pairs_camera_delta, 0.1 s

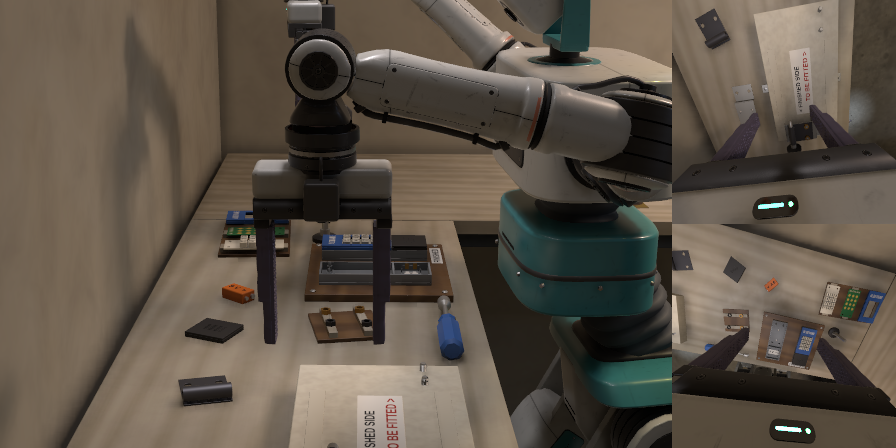R -46 -164 1589, 0 96 28, -5 -28 96, 128. L -11 103 1053, 1 96 28, 100 0 -3, 94. Base. Camera 560, 0 -96 -28

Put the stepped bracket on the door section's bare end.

R: position x=+0 y=+0 z=+0 rotation rx=+0.0 ry=+0.0 rz=-0.1 | L: position x=-60 y=+23 z=+8 rotation rx=+0.0 ry=-0.1 rz=+0.5 grip=-12 | base forward=+0 left=+0 turn_left=+0.0
